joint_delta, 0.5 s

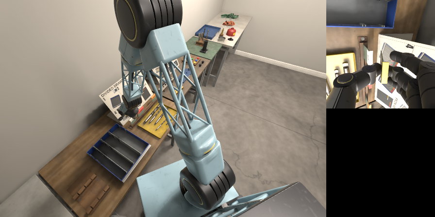R joints -15 32 3 129 4 -7 -22, 641 195 168, 42 16 -90, 72 55 43, 0, tips 0 -8 175, 30 27 178, 0 11 176, -30 27 178. Torso joints 596. Camera 11 176 942, 59 -23 -78, -36 -93 0

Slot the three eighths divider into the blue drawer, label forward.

R384486504524581513539500t500515492i500500500m500484492r500500500
